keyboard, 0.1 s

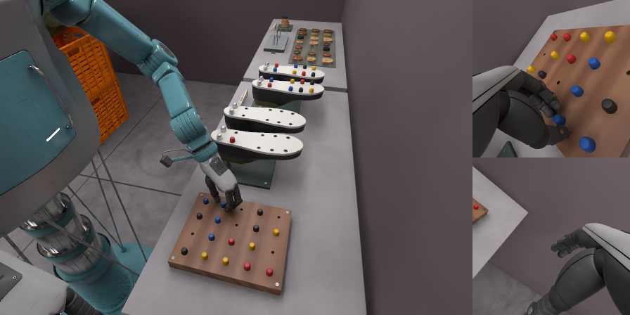R -199 346 96, 0 100 0, 94 0 -34, 96, tips 15 -12 123, 21 106 124, 4 106 125. L -44 570 439, 0 100 0, -80 0 60, 22, tips 15 -28 124, 24 -66 126, 7 -66 125. Base. Camera 586, -1 68 73, 100 1 0

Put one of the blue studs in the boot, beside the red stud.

L> x2 thumb 0 -3 0 index 0 3 0 middle 0 2 0
